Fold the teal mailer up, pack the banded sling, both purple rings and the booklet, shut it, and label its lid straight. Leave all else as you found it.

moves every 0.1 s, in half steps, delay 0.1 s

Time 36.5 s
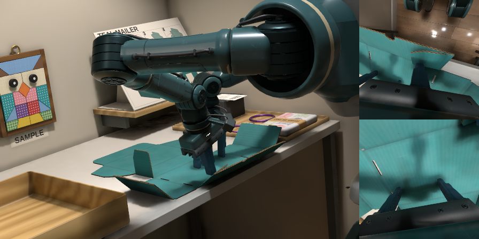C513 R506621629493600507430500428092e579552650 L502616592514596522433526431000e463529519

L426494474e492490453
L436500493494500504500
L444500522487500509540
L451500540483502511500
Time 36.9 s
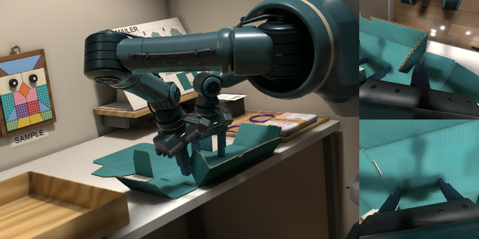C513 R506621629493600507430500428092e579552650 L487614589513597520432523430000e463528516

L453498542483500509500
L458498545485500509500
L464498549485500511500
L468498554485500511500
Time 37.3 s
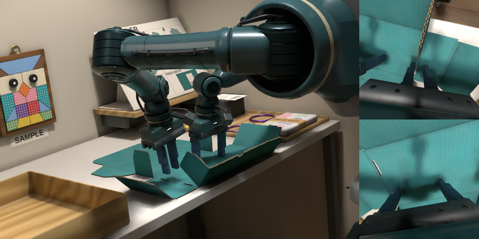C513 R506621629494600507430500428092e579552650 L478613598506599509430510429031e466528528

L472498552485500509500
L481500533492500505500
hold
hold
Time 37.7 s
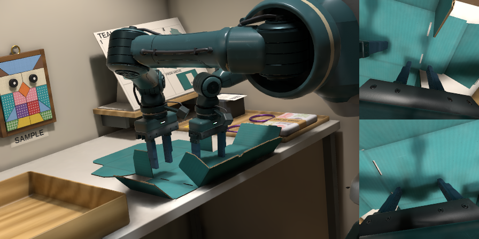C513 R506621629494600507430500428092e579552650 L474613606501600500430501428040e470529537

hold
hold
hold
L496506504
Le504494506
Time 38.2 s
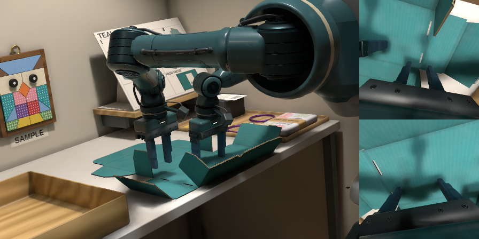C513 R506621629493600507430500428092e579552650 L474613606500600501430501428040e470529537

L496506504498500500500
hold
hold
hold
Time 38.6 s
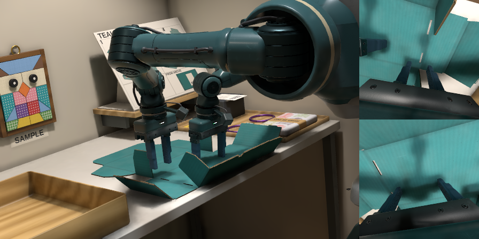C513 R506621629494600507430500428092e579552651 L473613606500600500430500428040e471529538

L485504515500500500495
L470504530
L463504537500500500495
L465504537500500500495
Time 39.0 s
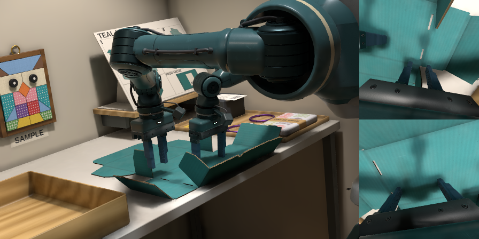C513 R506621629493600507430500428092e579552651 L469613610500600500430500428033e473531542

L463502535
L465504533
L478504522
L491504509
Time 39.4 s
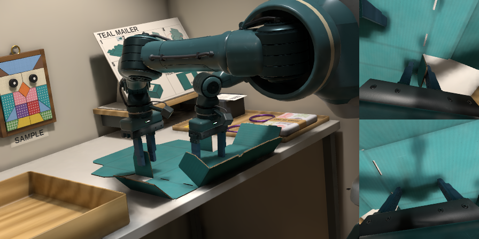C513 R506621629494600507430500428092e579552651 L462613617500600500430500428030e477535547

hold
L498502502500500500495
hold
L498504502498500498495
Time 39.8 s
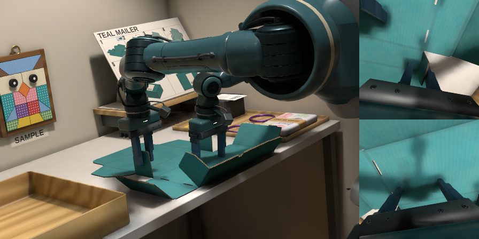C513 R506621629493600507430500428092e579552651 L462613617500600501430500428025e477535547

hold
L498504502500500500495
hold
L498504502500500500495
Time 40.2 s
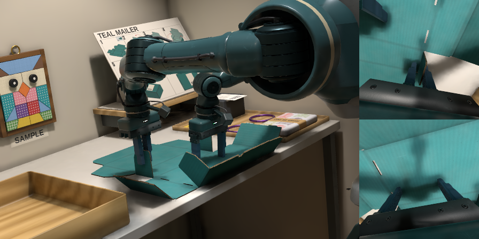C513 R506621629493600507430500428092e579552651 L462613617500600500430500428015e477535547

hold
L498504504500500500497
hold
L500504504500500498497
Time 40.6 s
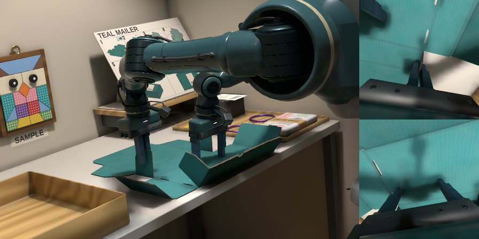C513 R506621629493600507430500428092e579552651 L462613617499600500430500428005e477535547

hold
hold
hold
hold
L503504508502500498504
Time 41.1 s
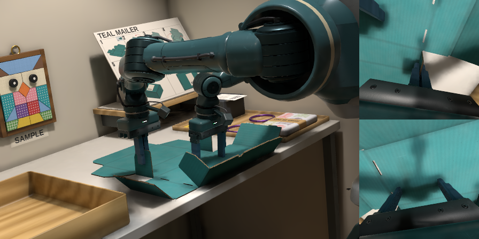C513 R506621629493600507430500428092e579552651 L461613616499600499430499428002e477535547

L505502508
L512494501506500502500
L523484492510500505500
L531478482512500505500e473452458
L536478479512500505504e477454460
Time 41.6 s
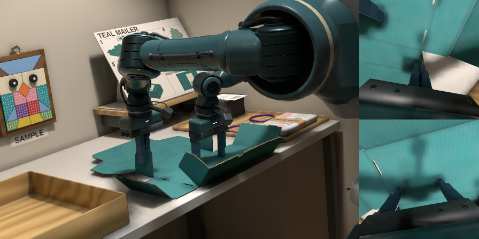C513 R506621629494600507430500428092e579552651 L463612614493600503430498428002e473530542

L538482479512500505500
L540488477512502505500
L542492477510502503500
R502536502 L542498477508502501500
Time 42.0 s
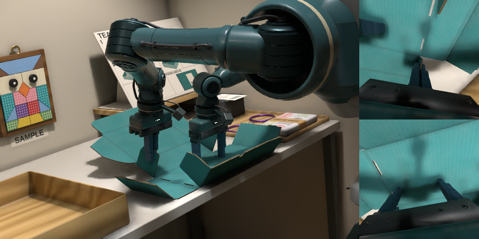C513 R506621628494600506432500427092e579552651 L468610609485598511431498428003e470523535

L542506475
L544514475499504492500
L542524475495504488500
L540532477493504487500e498512500
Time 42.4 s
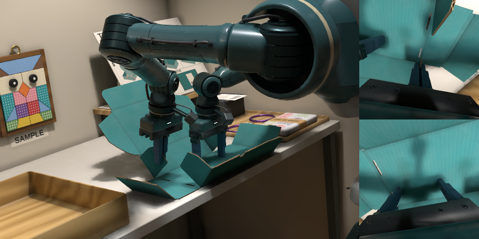C513 R506621628494600506432500427092e579552650 L474611603484598513432499427003e468523532

L538540481e500514504
L531544482497504490500e500516504
L523544490497504490504e500522504
L514538499e500524504
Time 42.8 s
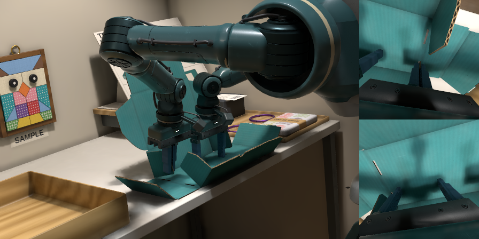C513 R506621628494600506432500427092e579552650 L479617599487599510431499427004e468525533

L508538503496504494500
L504536504498504494504
hold
L500524504
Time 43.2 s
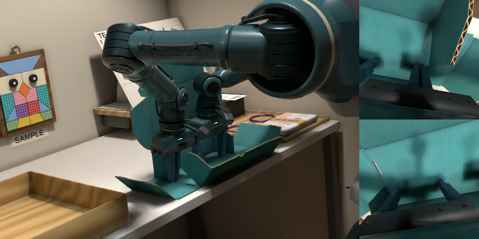C513 R506621628493600507432500427092e579552650 L480621599490599509431500428004e468527533

hold
L500522504
R502534502
R502522502
R504502502498502500460
R512466501496502504460
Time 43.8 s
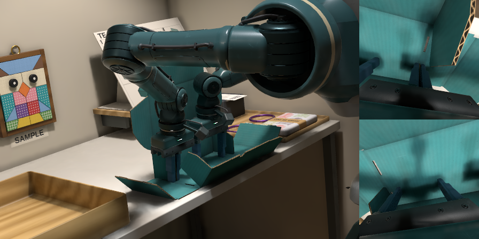C513 R506621628494600507432500427092e579552651 L481621599490599509431499428004e468527533

R524428500491502507460
R545414493491502507460
R563426487492500505460
R576438482492500505460e572470530
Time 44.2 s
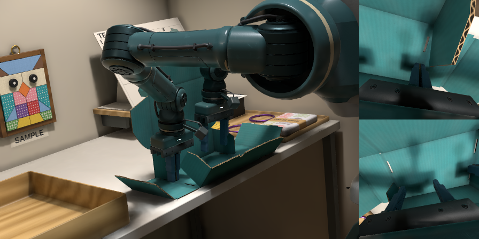C513 R513607627489599502431494428061e591546657 L480621599490599509430500428004e468527533

R580450480490500505460e578474526
R586470473490498505460
R591490467490498505461
R593504465492500505500
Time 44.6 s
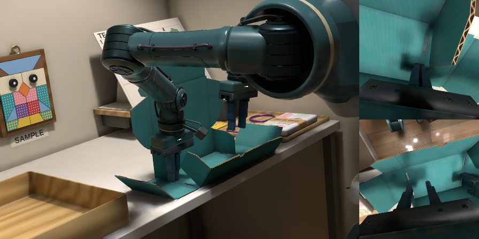C513 R531598622485599496432486428025e608543662 L480622599490599509430500428004e468528533

R591518465492500503500
R568546475490498503500
R543576487490498503500
R522596498492498505500e539532489
